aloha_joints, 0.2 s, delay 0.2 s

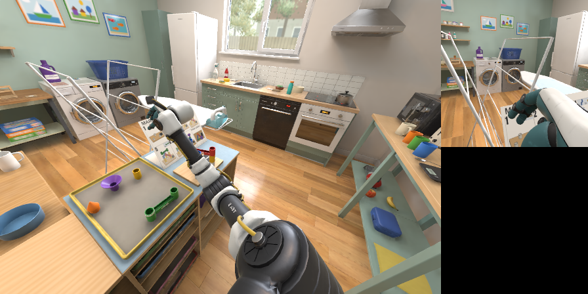R joints 47 35 95 25 -68 49, 659 -434 1126, 63 29 -72, 70 -62 36, 47, tips 15 16 124, 24 78 126, 6 78 125, -10 40 66, -21 39 59. Torso joints 301. Base. Head -57 31. Camera 76 -80 1419, 42 -72 -56, -84 -54 6
[0.814, 0.604, 1.656, 0.430, -1.191, 0.851, 0.49, 0.015, 0.016, 0.124, 0.024, 0.078, 0.126, 0.006, 0.078, 0.125, -0.010, 0.040, 0.066, -0.021, 0.039, 0.059, 0.301, 0.000, 0.000, 0.000, -1.001, 0.549]

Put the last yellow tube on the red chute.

[0.616, 0.398, 1.654, 0.154, -0.996, 1.000, 0.49, 0.015, 0.016, 0.124, 0.024, 0.078, 0.126, 0.006, 0.079, 0.125, -0.010, 0.040, 0.065, -0.022, 0.039, 0.059, 0.301, 0.000, 0.000, 0.000, -1.000, 0.549]
